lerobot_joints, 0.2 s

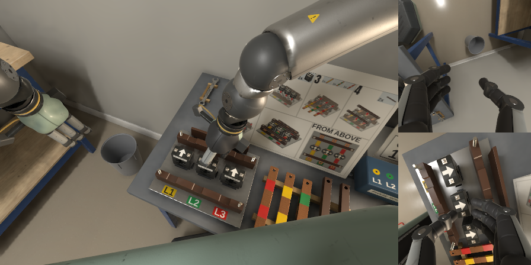R joints 124 30 -122 139 -51 4 -120, 363 -86 114, 6 17 -98, 69 -72 -8, 26, tips 0 -22 143, 23 21 146, 0 21 146, -23 21 146. L joints 122 59 -111 133 -80 -3 21, 476 280 175, 33 4 -94, 72 63 28, 54, tips 0 37 145, 23 -35 147, 0 -35 147, -23 -35 147. Torso joints 728. Base. Head -9 56. Camera 124 -9 593, 55 -9 -83, -16 -99 0
{"right_j1.pos": 124.1, "right_j2.pos": 30.4, "right_j3.pos": -122.2, "right_j4.pos": 139.1, "right_j5.pos": -51.1, "right_j6.pos": 3.9, "right_j7.pos": -119.8, "right_grip.pos": 20, "right_thumb_x.pos": 0.0, "right_thumb_y.pos": -22.3, "right_thumb_z.pos": 143.4, "right_index_x.pos": 23.0, "right_index_y.pos": 21.0, "right_index_z.pos": 146.0, "right_middle_x.pos": 0.0, "right_middle_y.pos": 21.0, "right_middle_z.pos": 146.3, "right_ring_x.pos": -23.0, "right_ring_y.pos": 21.1, "right_ring_z.pos": 146.1, "left_j1.pos": 121.6, "left_j2.pos": 59.2, "left_j3.pos": -111.2, "left_j4.pos": 132.7, "left_j5.pos": -80.2, "left_j6.pos": -3.3, "left_j7.pos": 21.5, "left_grip.pos": 43, "left_thumb_x.pos": 0.0, "left_thumb_y.pos": 36.7, "left_thumb_z.pos": 145.0, "left_index_x.pos": 23.0, "left_index_y.pos": -34.7, "left_index_z.pos": 146.7, "left_middle_x.pos": 0.0, "left_middle_y.pos": -34.7, "left_middle_z.pos": 146.7, "left_ring_x.pos": -23.0, "left_ring_y.pos": -34.7, "left_ring_z.pos": 146.7, "t1.pos": 728.1, "forward.pos": 0.0, "left.pos": 0.0, "turn_left.pos": 0.0, "pan.pos": -8.9, "tilt.pos": 55.9}

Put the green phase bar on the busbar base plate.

{"right_j1.pos": 124.6, "right_j2.pos": 33.8, "right_j3.pos": -122.5, "right_j4.pos": 139.0, "right_j5.pos": -52.9, "right_j6.pos": 5.8, "right_j7.pos": -98.5, "right_grip.pos": 22, "right_thumb_x.pos": 0.0, "right_thumb_y.pos": -22.6, "right_thumb_z.pos": 144.5, "right_index_x.pos": 23.0, "right_index_y.pos": 22.2, "right_index_z.pos": 146.2, "right_middle_x.pos": 0.0, "right_middle_y.pos": 23.0, "right_middle_z.pos": 146.3, "right_ring_x.pos": -23.0, "right_ring_y.pos": 22.3, "right_ring_z.pos": 146.1, "left_j1.pos": 121.5, "left_j2.pos": 59.1, "left_j3.pos": -111.3, "left_j4.pos": 132.5, "left_j5.pos": -80.0, "left_j6.pos": -3.5, "left_j7.pos": 21.4, "left_grip.pos": 43, "left_thumb_x.pos": 0.0, "left_thumb_y.pos": 36.6, "left_thumb_z.pos": 145.1, "left_index_x.pos": 23.0, "left_index_y.pos": -35.1, "left_index_z.pos": 146.3, "left_middle_x.pos": 0.0, "left_middle_y.pos": -35.1, "left_middle_z.pos": 146.3, "left_ring_x.pos": -23.0, "left_ring_y.pos": -35.1, "left_ring_z.pos": 146.3, "t1.pos": 728.9, "forward.pos": -0.3, "left.pos": -0.1, "turn_left.pos": 0.0, "pan.pos": -8.8, "tilt.pos": 55.9}
